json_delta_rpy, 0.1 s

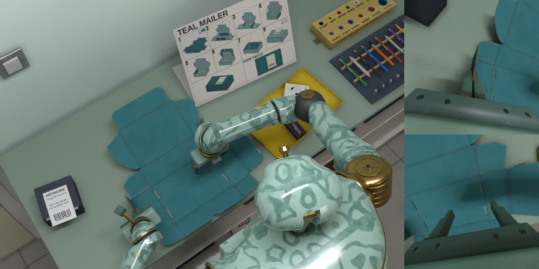R 437 -55 80, 7 -2 -100, -3 -100 1, 84. L 438 216 48, 63 -15 -76, 0 -98 18, 2. Base. Camera -100 333 1570, 38 -26 -89, -57 -82 -1

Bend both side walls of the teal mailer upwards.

{"right": {"position": {"x": 0.7, "y": 2.3, "z": -17.0}, "rotation": {"roll": 0.2, "pitch": 0.2, "yaw": 0.0}}, "left": {"position": {"x": 0.1, "y": 0.3, "z": -0.3}, "grip": 0.00}}
